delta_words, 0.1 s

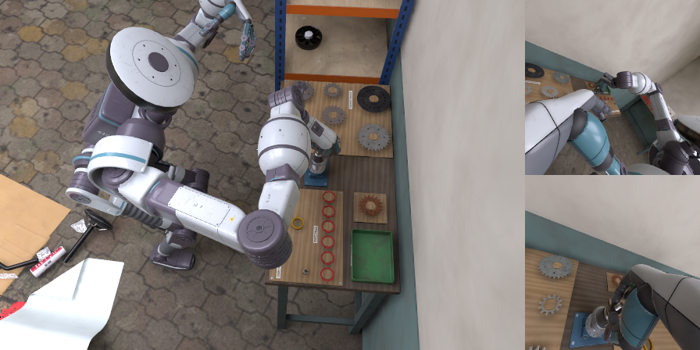R 154 1393 842, 0 100 4, 86 2 -51, 7, tips 23 38 133, 28 75 135, 9 56 78. L -149 1190 1127, -52 32 -79, -85 -20 48, 119, tips 21 14 152, 30 -130 154, 6 -130 154. Base. Camera 2341, -2 88 48, 100 2 0

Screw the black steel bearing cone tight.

R left 2 away 3 tipnear 2 cw 27 close 7t503508497i501492497m500500500 L away 1 tipaway 0t500500500i500500500m500500500 B500500500
